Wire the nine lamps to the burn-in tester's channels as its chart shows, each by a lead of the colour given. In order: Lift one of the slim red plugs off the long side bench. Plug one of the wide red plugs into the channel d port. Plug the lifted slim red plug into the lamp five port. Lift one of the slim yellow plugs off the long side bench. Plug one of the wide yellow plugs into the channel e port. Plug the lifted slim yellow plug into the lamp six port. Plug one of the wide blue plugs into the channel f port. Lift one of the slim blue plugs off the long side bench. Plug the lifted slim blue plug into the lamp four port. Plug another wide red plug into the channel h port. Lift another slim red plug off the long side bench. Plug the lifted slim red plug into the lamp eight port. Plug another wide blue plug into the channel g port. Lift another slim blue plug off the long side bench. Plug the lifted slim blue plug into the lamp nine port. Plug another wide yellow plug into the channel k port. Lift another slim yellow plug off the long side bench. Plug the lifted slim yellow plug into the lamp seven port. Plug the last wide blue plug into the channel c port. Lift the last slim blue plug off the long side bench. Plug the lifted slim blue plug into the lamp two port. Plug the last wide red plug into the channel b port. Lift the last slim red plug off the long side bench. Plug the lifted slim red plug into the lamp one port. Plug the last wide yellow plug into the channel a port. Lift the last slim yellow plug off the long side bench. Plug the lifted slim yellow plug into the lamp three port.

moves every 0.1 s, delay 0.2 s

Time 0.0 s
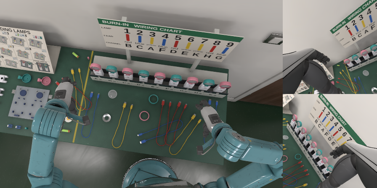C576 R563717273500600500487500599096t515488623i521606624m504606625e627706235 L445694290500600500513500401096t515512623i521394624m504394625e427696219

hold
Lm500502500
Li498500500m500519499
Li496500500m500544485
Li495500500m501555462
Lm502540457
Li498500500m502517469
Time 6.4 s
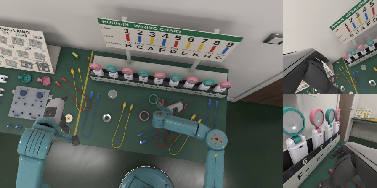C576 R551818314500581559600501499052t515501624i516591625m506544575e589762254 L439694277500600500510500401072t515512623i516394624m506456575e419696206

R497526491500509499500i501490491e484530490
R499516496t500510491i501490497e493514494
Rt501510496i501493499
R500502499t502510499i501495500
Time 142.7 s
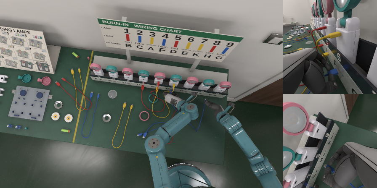C576 R594808311429533562553583517001t519535607i518558608m507545565e654792221 L550831329507582556598504482004t517467606i519441609m507455563e521779248

hold
L502500502499498500500
L503500503498495500500
L503500503498494500500
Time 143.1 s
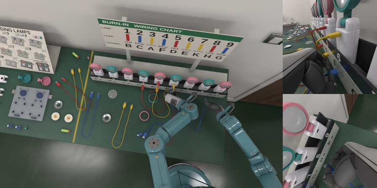C576 R594808311429533562553583517001t519535607i518558608m507545565e654792221 L550831329508582556598504482004t517467607i518441609m507455563e521779248

L503499504499496500500
L502499505
hold
hold
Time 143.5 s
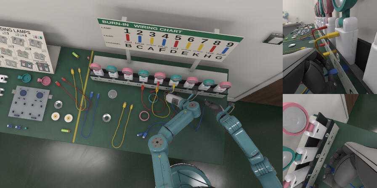C576 R594808311429533562553583517001t519535607i518558608m507545565e654792221 L550831329503584555599504488004t516467607i518441609m507455563e525779249

L501500505499501499500
L501499505498501499500
L502499506
L502499506
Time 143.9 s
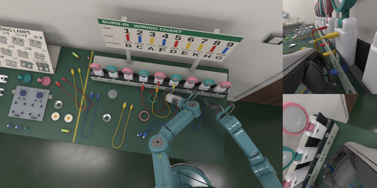C576 R594808311429533562553583517001t519535607i518558608m507545565e654792221 L550831330504584554599503488004t516467607i518441609m507455563e525779249

L502500507500501500500
hold
hold
L503500504
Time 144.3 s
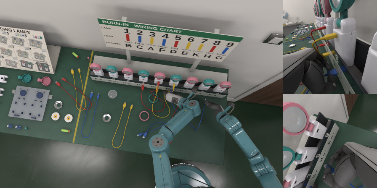C576 R594808311429533562553583517001t519535607i518558608m507545565e654792221 L550831331504585553599503488004t515467606i518441609m507455563e526778250

hold
hold
L503500504499498499500
L503499503498496499500
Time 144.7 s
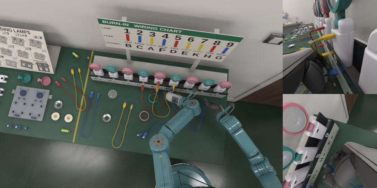C576 R594808311429533562553583517001t519535607i518558608m507545565e654792221 L550831331504585553599503488004t515467606i518440609m507455563e527778250

L503499503
hold
hold
L501500502
